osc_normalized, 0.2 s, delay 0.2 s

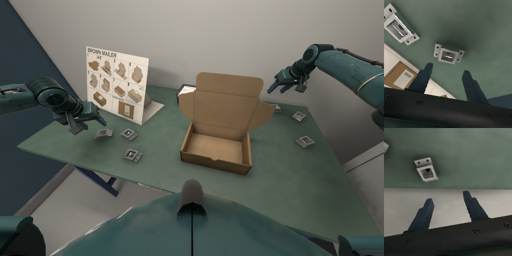R 686 -417 121, 44 5 -90, -8 100 1, 58. L 485 400 80, 36 11 -93, -31 95 0, 58. Base. Head 0 46. Camera 110 0 446, 70 0 -72, 0 -100 0

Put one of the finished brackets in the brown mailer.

[0.010, -0.048, -0.056, 0.001, -0.010, 0.008, -0.05, 0.000, 0.000, 0.000, 0.000, 0.000, 0.000, -0.05, 0.000, 0.000, 0.000, 0.000, 0.000]
